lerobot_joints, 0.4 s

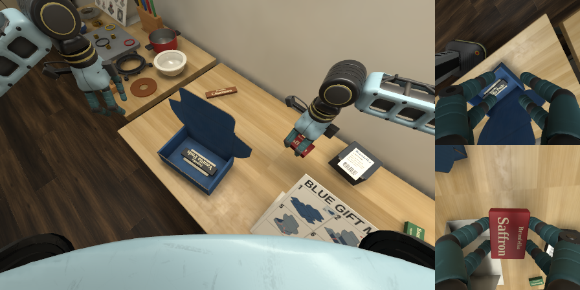R joints 80 67 -90 124 82 -85 106, 391 -243 222, -1 -1 -100, 65 -76 0, 43, tips 19 -27 130, 19 32 131, -19 31 131, -19 -29 131. L joints 69 58 -57 107 83 -107 -127, 460 271 316, 0 0 -100, 99 14 0, 32, tips 18 24 131, 19 -24 131, -19 -23 132, -19 24 132. Torso joints 831. Base. Head 0 60. Camera 121 -1 693, 49 0 -87, -1 -100 0
{"right_j1.pos": 79.8, "right_j2.pos": 67.4, "right_j3.pos": -89.7, "right_j4.pos": 123.6, "right_j5.pos": 81.7, "right_j6.pos": -85.2, "right_j7.pos": 105.7, "right_grip.pos": 39, "right_thumb_x.pos": 18.9, "right_thumb_y.pos": -27.5, "right_thumb_z.pos": 130.1, "right_index_x.pos": 18.6, "right_index_y.pos": 31.8, "right_index_z.pos": 130.6, "right_middle_x.pos": -18.6, "right_middle_y.pos": 30.5, "right_middle_z.pos": 130.7, "right_ring_x.pos": -18.6, "right_ring_y.pos": -28.8, "right_ring_z.pos": 130.6, "left_j1.pos": 68.7, "left_j2.pos": 57.9, "left_j3.pos": -57.3, "left_j4.pos": 106.8, "left_j5.pos": 83.1, "left_j6.pos": -107.0, "left_j7.pos": -127.1, "left_grip.pos": 28, "left_thumb_x.pos": 18.5, "left_thumb_y.pos": 24.2, "left_thumb_z.pos": 131.0, "left_index_x.pos": 18.6, "left_index_y.pos": -23.7, "left_index_z.pos": 131.3, "left_middle_x.pos": -18.6, "left_middle_y.pos": -23.4, "left_middle_z.pos": 131.6, "left_ring_x.pos": -18.6, "left_ring_y.pos": 24.2, "left_ring_z.pos": 131.6, "t1.pos": 830.7, "forward.pos": 0.0, "left.pos": 0.0, "turn_left.pos": 0.0, "pan.pos": -0.5, "tilt.pos": 60.5}

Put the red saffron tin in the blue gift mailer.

{"right_j1.pos": 79.2, "right_j2.pos": 49.7, "right_j3.pos": -89.2, "right_j4.pos": 130.1, "right_j5.pos": 79.8, "right_j6.pos": -88.8, "right_j7.pos": 125.6, "right_grip.pos": 25, "right_thumb_x.pos": 18.8, "right_thumb_y.pos": 0.6, "right_thumb_z.pos": 119.7, "right_index_x.pos": 18.6, "right_index_y.pos": -10.7, "right_index_z.pos": 112.8, "right_middle_x.pos": -18.6, "right_middle_y.pos": -12.0, "right_middle_z.pos": 111.1, "right_ring_x.pos": -18.6, "right_ring_y.pos": 12.2, "right_ring_z.pos": 111.2, "left_j1.pos": 68.6, "left_j2.pos": 58.0, "left_j3.pos": -57.3, "left_j4.pos": 106.9, "left_j5.pos": 83.2, "left_j6.pos": -106.9, "left_j7.pos": -127.2, "left_grip.pos": 28, "left_thumb_x.pos": 18.5, "left_thumb_y.pos": 24.2, "left_thumb_z.pos": 131.0, "left_index_x.pos": 18.6, "left_index_y.pos": -23.5, "left_index_z.pos": 131.3, "left_middle_x.pos": -18.6, "left_middle_y.pos": -23.5, "left_middle_z.pos": 131.5, "left_ring_x.pos": -18.6, "left_ring_y.pos": 24.2, "left_ring_z.pos": 131.5, "t1.pos": 831.2, "forward.pos": 0.0, "left.pos": 0.0, "turn_left.pos": 0.0, "pan.pos": -0.5, "tilt.pos": 60.5}
